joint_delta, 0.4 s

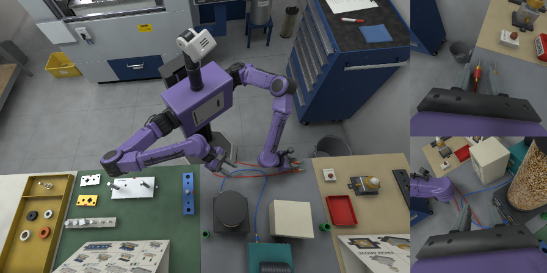R joints 141 64 66 135 69 65 31, 463 -122 223, 65 36 -67, 48 -87 0, 36. L joints 117 9 42 91 47 105 104, 586 202 27, 39 71 -59, 88 -48 0, 37. Torso joints 674. Base. Camera 669 -304 1113, -41 19 -89, 59 80 -11

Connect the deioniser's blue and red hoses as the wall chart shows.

R499499500499500499500500 L486500497493494492508500 B500500500
